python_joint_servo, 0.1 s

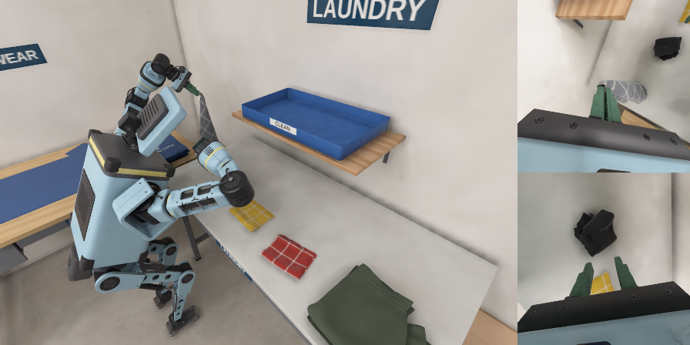R joints 143 46 -91 133 -99 84 0, 457 -146 150, 47 8 -88, 88 -3 47, 39. L joints 157 40 -71 93 96 -95 -26, 530 181 439, 61 -25 -75, -79 -18 -58, 2. Torso joints 323. Base. Camera -6 -1035 860, 48 65 -59, 78 -62 -6
right.servo_j([2.492, 0.796, -1.590, 2.325, -1.722, 1.467, -0.006])
right.gripper.move(0.039)
left.servo_j([2.745, 0.703, -1.235, 1.619, 1.682, -1.657, -0.454])
left.gripper.move(0.002)
torso.move(0.323)
base.move(0.000, 0.000, 0.000)

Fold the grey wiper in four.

pass
